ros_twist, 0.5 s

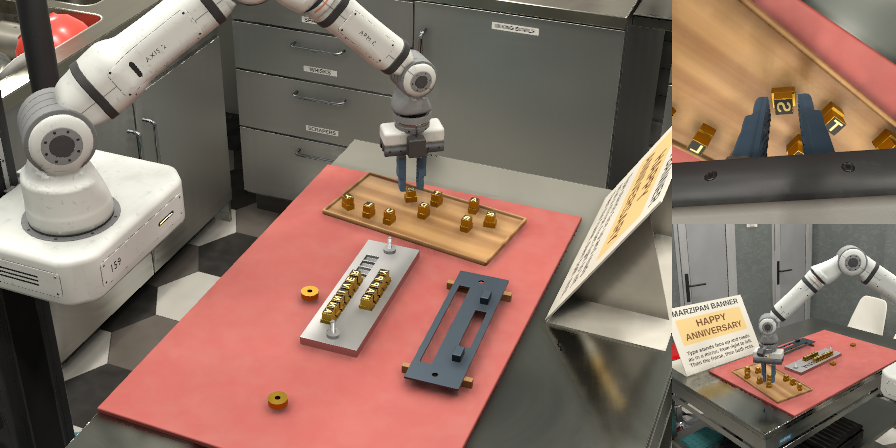R 507 435 926, 0 0 -100, 82 57 0, 23. Base. Camera 1153 -1273 1982, -36 77 -53, 91 41 -2

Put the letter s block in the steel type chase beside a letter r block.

twist: {linear: {x: 0.000, y: 0.000, z: -0.016}, angular: {x: 0.00, y: -0.01, z: 0.00}}
gripper: {position: 0.023}
cmd_vel: {linear: {x: 0.000, y: 0.000}, angular: {z: 0.000}}
